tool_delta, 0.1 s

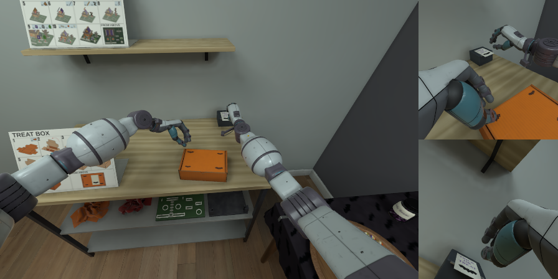R 130 549 908, -7 55 83, -4 -83 55, 8, tips 21 44 153, 31 72 156, 6 72 155. L -124 559 643, 50 85 -17, -39 4 -92, 16, tips 22 -40 153, 30 -76 155, 6 -76 155. Base. Camera 705, 0 65 76, 100 0 0

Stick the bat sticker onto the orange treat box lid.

R499474516500500500524t500486500i500512499m500512500 L500500499500500500501t500500500i500500500m500500500 B500500500
